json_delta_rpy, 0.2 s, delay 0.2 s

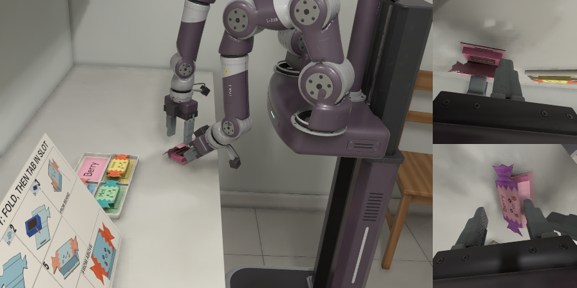R 400 -98 65, 1 0 -100, -76 65 -1, 59. L 364 -13 44, 54 -46 -71, 65 76 0, 0. Base. Camera 337 1193 712, -4 -89 -46, -100 0 7

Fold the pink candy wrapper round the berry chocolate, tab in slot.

{"right": {"position": {"x": -4.1, "y": 2.7, "z": -12.5}}, "left": {"position": {"x": 0.2, "y": 0.2, "z": -0.5}}}
